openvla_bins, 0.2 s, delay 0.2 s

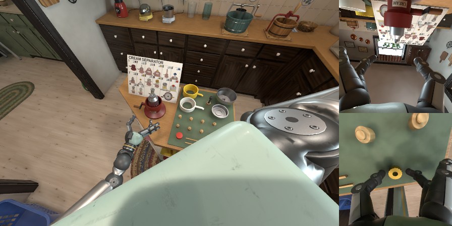R 304 215 707, -1 54 84, 92 33 -21, 46, tips 0 -33 145, 23 98 133, 0 31 146, -23 101 131. L -159 41 650, 26 -82 52, -97 -22 15, 88, tips 0 54 145, 23 -102 129, 0 -52 147, -23 -102 129. Base. Head -29 57. Camera 739, 0 -54 -84

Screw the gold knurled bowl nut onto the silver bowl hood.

128 128 128 128 128 128 84 128 130 128 128 126 129 128 125 128 128 128 128 128 128 128 128 128 128 178 128 128 128 128 128 128 128 128 128 128 128 128 128 128 128 128 128
